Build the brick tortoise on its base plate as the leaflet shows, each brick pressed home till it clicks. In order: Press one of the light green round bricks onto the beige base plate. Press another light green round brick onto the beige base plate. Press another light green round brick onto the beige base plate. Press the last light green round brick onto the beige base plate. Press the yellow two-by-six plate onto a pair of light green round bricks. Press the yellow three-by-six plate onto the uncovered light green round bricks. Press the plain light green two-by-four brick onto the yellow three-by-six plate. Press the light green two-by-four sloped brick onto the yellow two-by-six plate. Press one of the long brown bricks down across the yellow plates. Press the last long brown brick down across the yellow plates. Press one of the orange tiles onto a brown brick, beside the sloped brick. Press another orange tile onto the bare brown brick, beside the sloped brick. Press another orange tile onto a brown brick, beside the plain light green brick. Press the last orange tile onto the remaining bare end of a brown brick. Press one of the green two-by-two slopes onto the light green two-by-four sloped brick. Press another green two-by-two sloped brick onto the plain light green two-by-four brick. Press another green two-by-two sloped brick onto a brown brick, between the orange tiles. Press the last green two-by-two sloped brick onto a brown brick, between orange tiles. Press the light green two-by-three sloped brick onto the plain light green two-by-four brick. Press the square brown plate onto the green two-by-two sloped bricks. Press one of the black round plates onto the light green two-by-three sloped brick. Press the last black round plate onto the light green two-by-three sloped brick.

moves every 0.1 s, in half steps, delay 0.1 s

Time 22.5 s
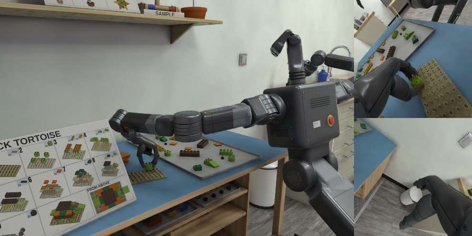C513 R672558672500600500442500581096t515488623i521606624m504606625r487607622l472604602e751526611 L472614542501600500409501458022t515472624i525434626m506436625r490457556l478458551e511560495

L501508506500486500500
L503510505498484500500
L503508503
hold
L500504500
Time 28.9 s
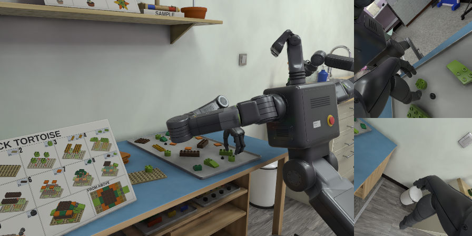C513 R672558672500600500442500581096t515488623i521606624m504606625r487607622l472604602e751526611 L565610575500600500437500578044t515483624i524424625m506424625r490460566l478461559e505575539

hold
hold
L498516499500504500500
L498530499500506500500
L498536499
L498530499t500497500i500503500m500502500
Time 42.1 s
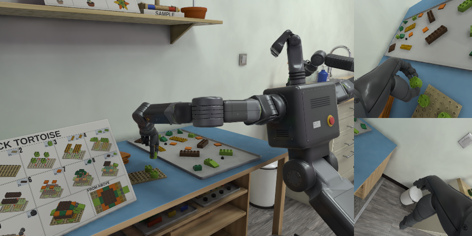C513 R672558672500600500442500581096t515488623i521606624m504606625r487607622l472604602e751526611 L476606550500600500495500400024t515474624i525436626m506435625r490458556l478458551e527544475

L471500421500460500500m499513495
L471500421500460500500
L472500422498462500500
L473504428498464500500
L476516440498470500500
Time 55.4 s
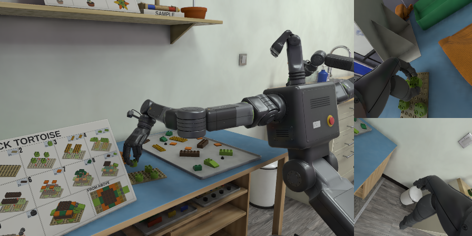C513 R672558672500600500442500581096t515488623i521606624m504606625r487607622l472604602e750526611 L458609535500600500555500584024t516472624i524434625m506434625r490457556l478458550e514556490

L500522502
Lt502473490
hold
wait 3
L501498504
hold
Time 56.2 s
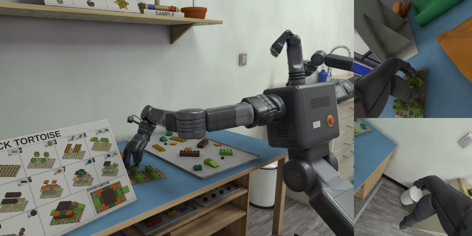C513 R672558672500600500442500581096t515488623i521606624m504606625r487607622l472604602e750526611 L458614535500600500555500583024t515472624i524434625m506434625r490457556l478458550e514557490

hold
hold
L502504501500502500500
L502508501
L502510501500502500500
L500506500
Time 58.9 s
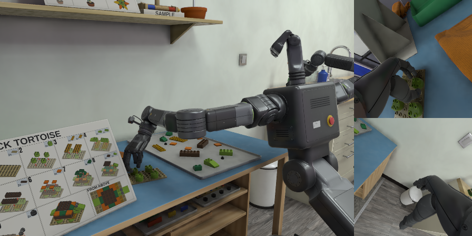C513 R672558672500600500442500581096t515488623i521606624m504606625r487607622l472604602e750526611 L458613535500600500556500583038t515480624i524427625m506427625r490458557l478459551e514556490

L500452500r500501507l500501503
L500478500r500501505l500500502
Ll500500502
hold
Lr500500501l500500502
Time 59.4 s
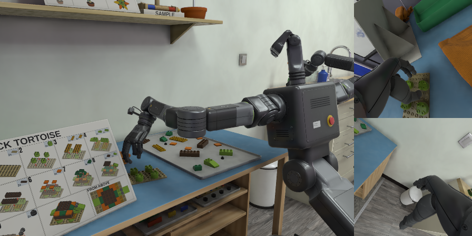C513 R672558672500600500442500581096t515488623i521606624m504606625r487607622l472604602e750526611 L458605535500600500556500583044t515483624i524424625m506424625r490460566l478461559e514555490

Lt500501500i499498501
Lt500507501i498491502m499509497
Lt500517501i495481501m499525480
Lt500525499i493478499m500531460l501500500
Lt500523498i494480497m501521460
Li496488497m501509473
Lm501501487
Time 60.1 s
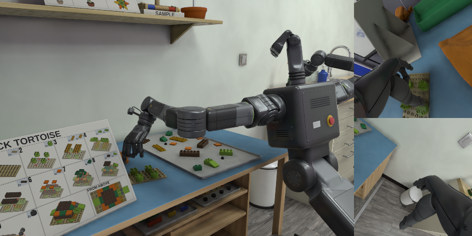C513 R672558672500600500442500581096t515488623i521606624m504606625r487607622l472604602e750526611 L458605535500600500556500583063t515506624i517400625m505455589r490460566l479461559e514555490

Lm500500493l500500501
hold
Lm500500498
hold
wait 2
L507500521500506500500t500493502i499508502
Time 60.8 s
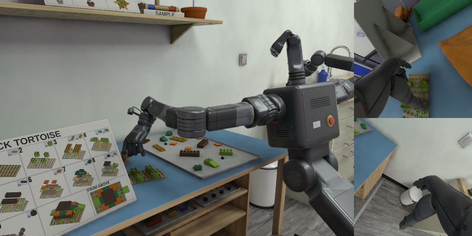C513 R672558672500600500442500581096t515488623i521606624m504606625r487607622l472604602e750526611 L458605535500600500556500583072t515512623i516395624m506456574r490460566l479461560e514555490

L512500544500512500500t500488502i499514502
L519504572500520500500t500485500i499517496
L523504591500522500500t500489498i500513493e480550546
L527506607500524500500t500492493i500511486
L529506616500526500500t500491488i501511486e475548576
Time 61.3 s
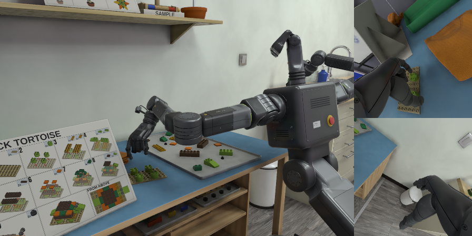C513 R672558672500600500442500581096t515488623i521606624m504606625r487607622l472604602e750526611 L462605550500600500566500575046t515496623i515414620m506456574r490460566l479461560e511562495

L530510620500526500500t501489485i502509490e474528582
L530506620500522502500t501489488i501503496e475506584
L531506622500520502500t501495493i501502499e477500587
L532506620500518500500t500497497e482502590
L532506618502516500500i500501499e487502595
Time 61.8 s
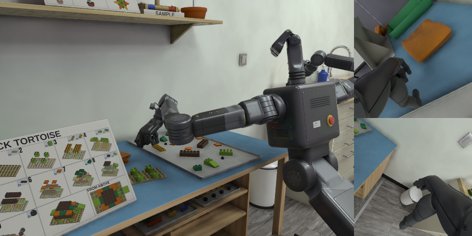C513 R672558672500600500442500581096t515488623i521606624m504606625r487607622l472604602e751526611 L470608582500600500581500559027t516483607i517425608m506456574r490460566l479461560e504569520

L532508618502514500500t500495499i500504499m500500499r500500499l500500499e492502598
L531508614500512500500t500499500i500501500m500501500r499500500e499502601
L530508612500510500500t500496499i500504499m500500498r500500499e505498601
L527512598t500501500i500498500m500500501r500500501e506488589
L520520577502504500500l500500501e508482568
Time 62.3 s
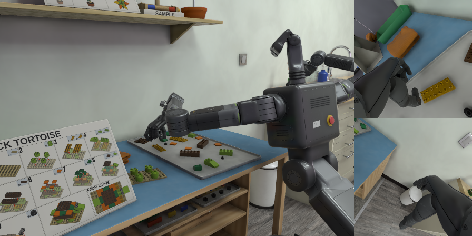C513 R672558672500600500442500581096t515488623i521606624m504606625r487607622l472604602e751526611 L477610608500600499586500552022t516479606i517428607m506457573r490460565l478461559e504569540

L513528546m500500501e506490542
L505528523i500499501
L501520504
L500508498l501500500
hold
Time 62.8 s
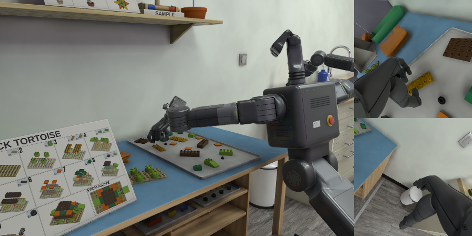C513 R672558672500600500442500581096t515488623i521606624m504606625r487607622l472604602e751526611 L479616617500600500586500551024t516480606i517425608m506457574r490460567l478461560e505568551

L501498498
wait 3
L499498496
hold
hold
L501498498
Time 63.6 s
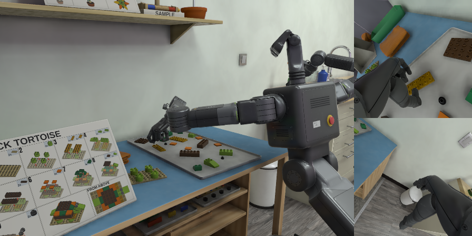C513 R672558672500600500442500581096t515488623i521606624m504606625r487607622l472604602e751526611 L479616616500600500586500551024t516480606i517425608m506457574r490460567l479461560e505568550

hold
hold
L500520498
L501538498
L501544498
L501530498
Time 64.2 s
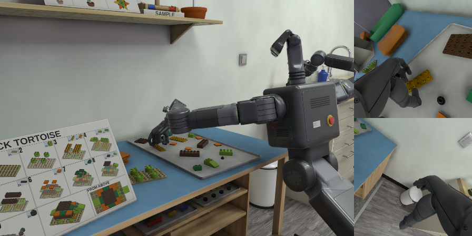C513 R672558672500600500442500581096t515488623i521606624m504606625r487607622l472604602e751526611 L479621616500600500586500551024t516480606i517425608m506457574r490460567l479461560e505569550

L500518498500500502500
L500508498t500498500i500503500
L500504500t500496500i500505500
L502504500
L502502500t501497500i501505500
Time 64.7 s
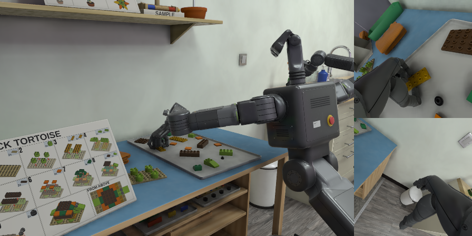C513 R672558672500600500442500581096t515488623i521606624m504606625r487607622l472604602e751526611 L479624616499600500586500551020t516478606i517429607m506457574r490460567l479461560e506572550

Lt501498500i501504500
Lt501498501i501504501
Lt500501500i500500501
Lt500497499i500504499m500500499r500500498l500500499
Lt501491497i501509496m500500497r500500497l500500497
Lt501487496i502512495
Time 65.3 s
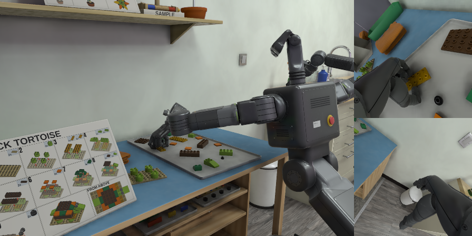C513 R672558672500600500442500581096t515488623i521606624m504606625r487607622l472604602e751526611 L479624616499600500586500551016t517476606i517433607m506457574r490460566l479461559e506572550

L500500498m500500497r500500497l501500497
L500498498t501486495i502514494m500500497r500500497l501499498
L500496498m500500497l501499498
L500492498m500500497r500500497l500500498
L500482498
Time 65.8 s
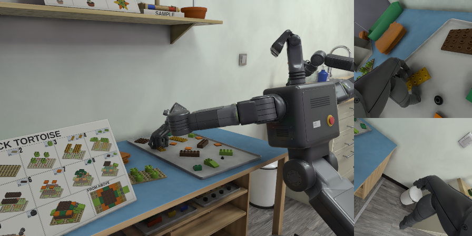C513 R672558672500600500442500581096t515488623i521606624m504606625r487607622l472604602e751526611 L479624616500600500586500551015t517475607i517433607m506456569r490460561l479460555e506572550

L500468498m500500497r500500497l500500498
L501452494
L498436484m500500497r500499497l500499498
L492440459500502500500e487468460
L484460424
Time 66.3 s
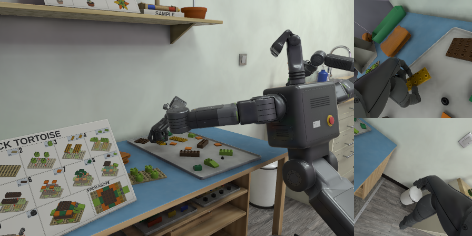C513 R672558672500600500442500581096t515488623i521606624m504606625r487607622l472604602e751526611 L479614614500600500586500551015t517475607i517433607m506456565r490460558l479459553e505569549

L480482396m500499498r499499499l500499499
L477492384500502498500
L479496384500504498500
L479498384t501486494r500498499
L477498386500502500500
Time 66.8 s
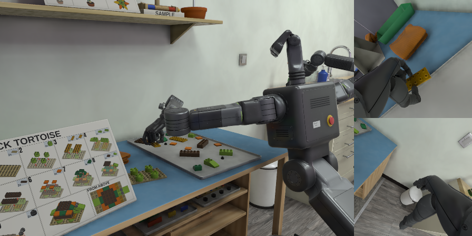C513 R672558672500600500442500581096t515488623i521606624m504606625r487607622l472604602e750526611 L474610589500600500587500548016t517475607i517433607m506455563r490458556l478458551e503564525

L477498384500502500500
L477498384
L479500386498502500500
L477500386498504500500
L477498386
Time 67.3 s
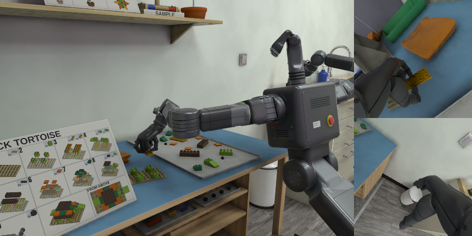C513 R672558672500600500442500581096t515488623i521606624m504606625r487607622l472604602e751526611 L468610561500600500588500547016t517475607i517433607m506455563r490457556l478458551e509558499

L478498388500502500500
L478498390500502500500
L481502402e554470434
L484508415500502500500e547478448
L488514439
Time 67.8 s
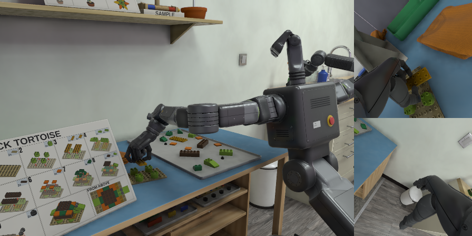C513 R672558672500600500442500581096t515488623i521606624m504606625r487607622l472604602e750526611 L463611532500600500589500545016t517475607i517433607m506455563r490457556l478458551e524549476

L491522463
L496520482
L499512494
L500502500
hold
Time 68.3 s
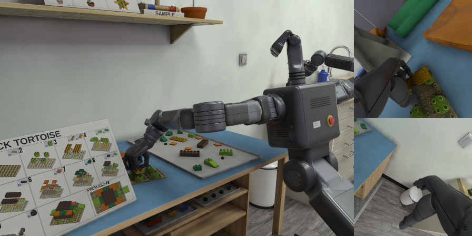C513 R672558672500600500442500581096t515488623i521606624m504606625r487607622l472604602e751526611 L461615527500600500590500544016t517475607i517433607m506455563r490457556l478458551e527547474

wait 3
L501500506
hold
hold
L499498502
hold
hold
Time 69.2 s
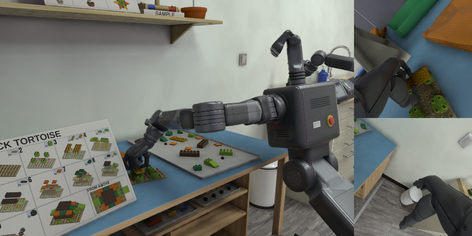C513 R672558672500600500442500581096t515488623i521606624m504606625r487607622l472604602e750526611 L461615528500600500590500545016t517475607i517433607m506455563r490457556l478458551e526548474

L500504502504502499500
L502508501506504501500
L502510500
L500506500
L500504500
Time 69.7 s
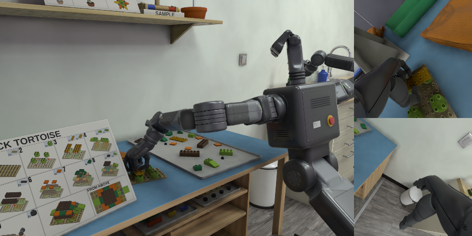C513 R672558672500600500442500581096t515488623i521606624m504606625r487607622l472604602e750526611 L462617528500600503590499543016t517475607i517433607m506455563r490457556l478458551e527547474

L500504502
L500506502
L500508502
hold
hold
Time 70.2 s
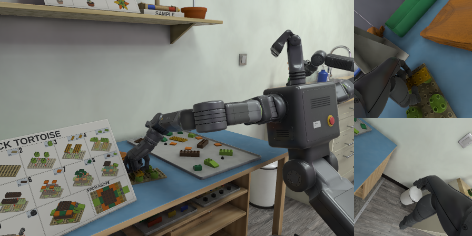C513 R672558672500600500442500581096t515488623i521606624m504606625r487607622l472604602e750526611 L462618528499600503590499543016t517475607i517433607m506455563r490457556l478458551e527547474

hold
L498502500t500493497i501507497
L498498500t500499500i500501500
L498494500t500501500i500499500
L500490502t500502500i500498500
L500486502t500503500i500497500
L500484502t500496500i500500501m500501512r500503510l501503508
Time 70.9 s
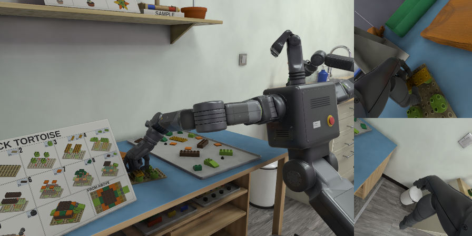C513 R672558672500600500442500581096t515488623i521606624m504606625r487607622l472604602e750526611 L462617528500600503590499543018t517476607i517431607m506455563r490457556l478458551e527547474

L501482498498500499500i499500500
L503484495496500499500
Lt501497500
L500498500496500501500i500499500
L500502500498500500500
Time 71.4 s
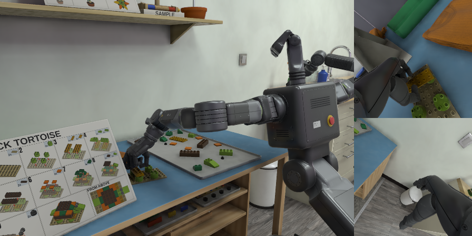C513 R672558672500600500442500581096t515488623i521606624m504606625r487607622l472604602e750526611 L462614527500600501590500543013t517472607i517431608m506457574r490460566l479461559e528547473

L500506502t500498500
L500508502
L500512502t500498500
L500514500t500500499i500501500
L500516500t500498498i501506498m500500498r500500499l500500499
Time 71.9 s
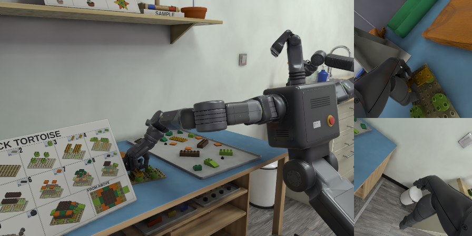C513 R672558672500600500442500581096t515488623i521606624m504606625r487607622l472604602e750526611 L462615527500600500590500543011t518469606i517430608m506456574r490460566l479461559e527547474

L500520500t501494497i502511496m500500497r500500497l500500498
L500522500t501490497i502513495m500500497l501500497
L500524500t501492499i502510496m500500497r500500497
L500526502t501494500i502509498m500500497r500500497l501499497
L503524503t501496501i501508498m500500497
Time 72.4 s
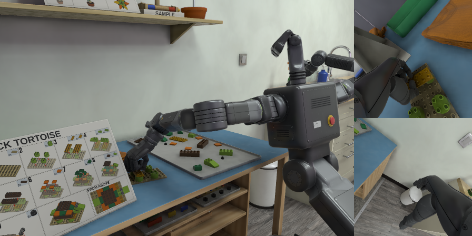C513 R672558672500600500442500581096t515488623i521606624m504606625r487607622l472604602e750526611 L462617526499600501590501543000t518461600i518438604m506456571r490460562l479461556e527547474

Lt501496501i501508498m500500497r500500497l500499498
Lt501496501i501509498m500500497r500499497l500500498
hold
Lt500500504i501506500m500500497r500499498l500499498
Lt500504505i500502501m500500497r500499498
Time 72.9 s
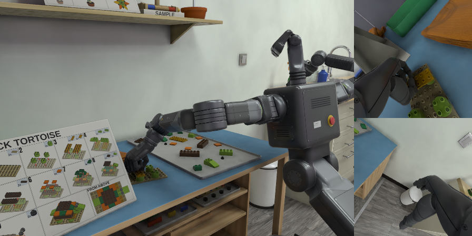C513 R672558672500600500442500581096t515488623i521606624m504606625r487607622l472604602e750526611 L461618527499600501590501543000t519456599i519441604m506456566r490459558l479460553e527547474

L505520503t499506506i499500501
L505524503t499508506i499499502m500499498r500499499l500499499
L505528503i499498502m500499500l500499500
L505530503t499509507i499497503m500500502r500499501l500500501
Lm500500504r500500503l501501502
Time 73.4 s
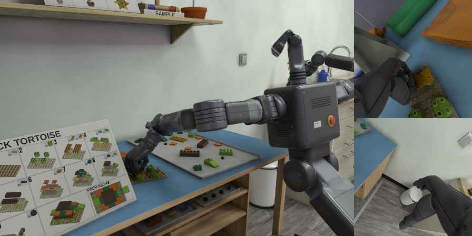C513 R672558672500600500442500581096t515488623i521606624m504606625r487607622l472604602e750526611 L461618527498600501590501543000t518455598i519442604m506456563r490458557l478459552e527547474

Lt499510508i499496503m500501504r500501504l501501503
Lm500500504r500501504l501501503
Lt499511508m500500504l500501503
L505518503t499512508i499497503r500501503
L505502503m500500503l500500502
